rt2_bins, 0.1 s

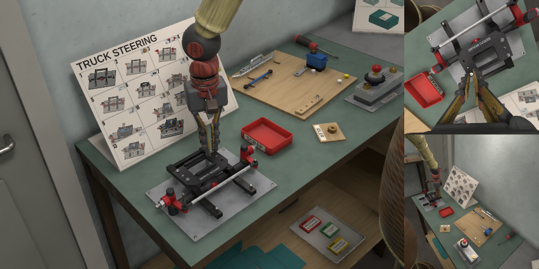R 499 341 957, 0 0 -100, 36 93 -1, 9. Base. Camera -200 773 1621, 68 -40 -61, -55 -83 -7

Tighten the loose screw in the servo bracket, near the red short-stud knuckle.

0 128 129 128 128 128 164 231 128 128 128
